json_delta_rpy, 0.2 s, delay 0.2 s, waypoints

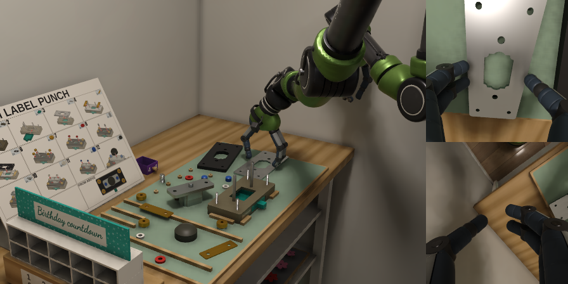R 292 -440 204, 0 0 -100, 51 86 -1, 23, tips 0 -21 146, 12 19 147, -12 20 147. L 473 -240 36, -1 0 -100, 100 0 -1, 71, tips 0 45 145, 12 -43 147, -12 -43 147. Base. Camera -110 1019 630, 48 -80 -37, -85 -52 2

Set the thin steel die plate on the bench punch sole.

{"right": {"position": {"x": -0.1, "y": 0.1, "z": -0.1}, "grip": 0.19, "thumb": {"thumb_x": 0.0, "thumb_y": -0.3, "thumb_z": 0.1}, "index": {"index_x": 0.0, "index_y": 0.4, "index_z": 0.1}, "middle": {"middle_x": 0.0, "middle_y": -0.1, "middle_z": 0.2}}, "left": {"position": {"x": 0.2, "y": -0.3, "z": -10.7}, "rotation": {"roll": -0.2, "pitch": -0.6, "yaw": -0.5}, "grip": 0.57, "thumb": {"thumb_x": 0.0, "thumb_y": 0.3, "thumb_z": 0.0}, "index": {"index_x": 0.0, "index_y": -0.4, "index_z": 0.0}, "middle": {"middle_x": 0.0, "middle_y": -0.4, "middle_z": 0.0}}, "base": {"forward": 0.5, "left": -0.2, "turn_left": 0.0}}
